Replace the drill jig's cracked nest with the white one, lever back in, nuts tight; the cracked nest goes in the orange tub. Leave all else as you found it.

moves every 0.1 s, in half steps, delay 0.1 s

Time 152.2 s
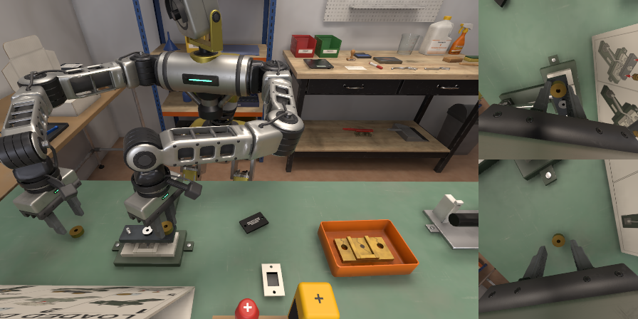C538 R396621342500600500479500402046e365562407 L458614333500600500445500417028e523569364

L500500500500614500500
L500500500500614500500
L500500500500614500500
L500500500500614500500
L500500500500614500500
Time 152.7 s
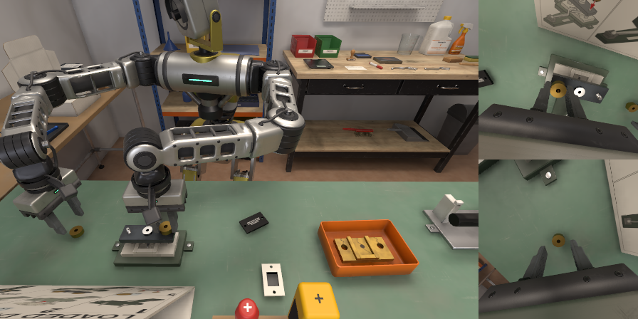C538 R396621342500600500479500402046e365562407 L458614333500600500400500506028e523567364

L500500500500614500500
L500500500500614500500
L500500500500614500500
L500500500500614500500
L500500500500614500500
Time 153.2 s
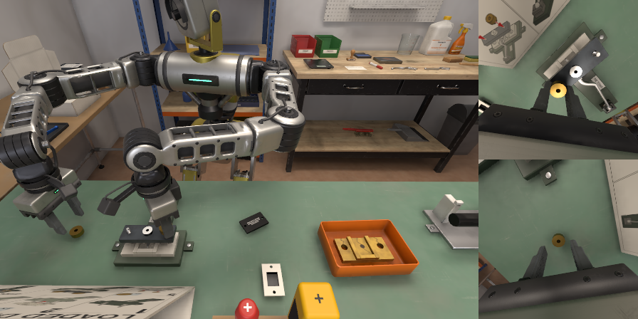C538 R396621342500600500479500402046e365562407 L458614333500600500455500589028e523566364

L500500500500614500500
L500500500500614500500
L500500500500614500500
L500500500500614500500
L500500500500614500500
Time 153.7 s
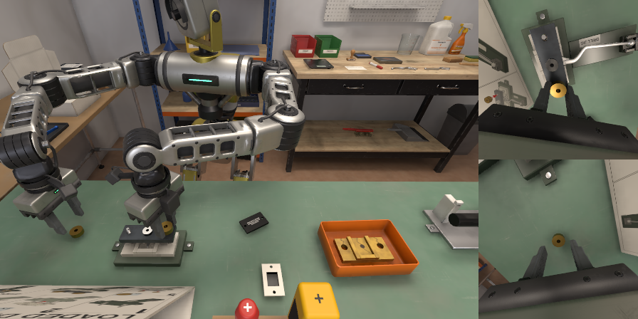C538 R396621342500600500479500402046e365562407 L458614333500600500554500584028e523565364

L500500500500614500500
L500500500500614500500
L500500500500614500500
L500500500500614500500
L500500500500614500500
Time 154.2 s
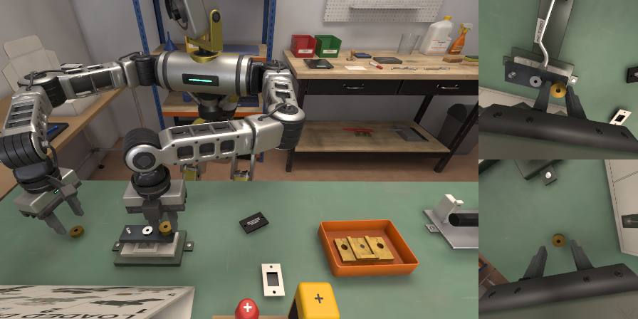C538 R396621342500600500479500402046e365562407 L458614333500600500600500496028e523564364

L500500500500614500500
L500500500500606500510
L500500500500568500500
L500500500500526500500
hold
